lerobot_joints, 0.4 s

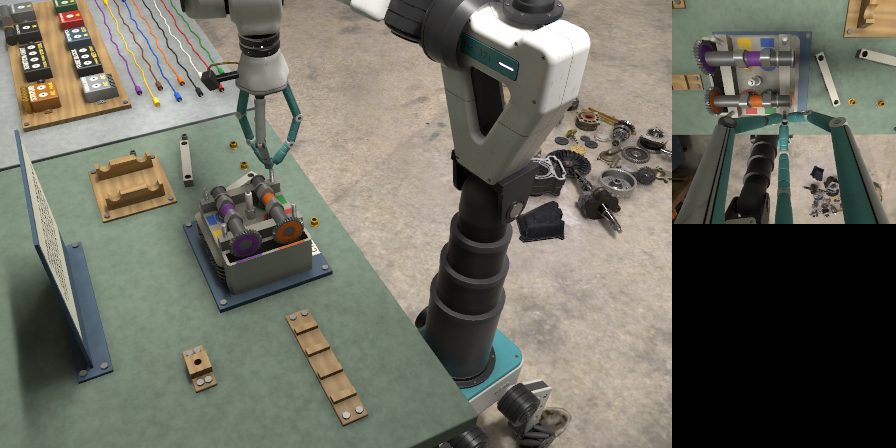R joints 117 60 -100 125 -74 92 14, 365 -188 149, 0 0 -100, -63 -77 0, 8, tips 0 -9 199, 9 6 199, -10 5 199. Torso joints 326. Camera 760 571 777, -42 -60 -68, -82 57 0
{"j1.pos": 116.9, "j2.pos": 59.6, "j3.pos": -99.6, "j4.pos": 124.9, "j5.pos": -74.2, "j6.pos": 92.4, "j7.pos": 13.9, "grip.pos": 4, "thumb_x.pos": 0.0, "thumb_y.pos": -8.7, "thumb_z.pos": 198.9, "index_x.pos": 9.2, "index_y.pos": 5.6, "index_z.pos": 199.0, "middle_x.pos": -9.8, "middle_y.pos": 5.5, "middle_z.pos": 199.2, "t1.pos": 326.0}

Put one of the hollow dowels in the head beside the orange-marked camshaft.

{"j1.pos": 114.5, "j2.pos": 60.0, "j3.pos": -100.6, "j4.pos": 126.0, "j5.pos": -77.1, "j6.pos": 90.4, "j7.pos": 14.4, "grip.pos": 0, "thumb_x.pos": 0.0, "thumb_y.pos": -3.3, "thumb_z.pos": 197.1, "index_x.pos": 0.5, "index_y.pos": 1.1, "index_z.pos": 195.5, "middle_x.pos": -1.2, "middle_y.pos": 0.9, "middle_z.pos": 196.0, "t1.pos": 325.9}
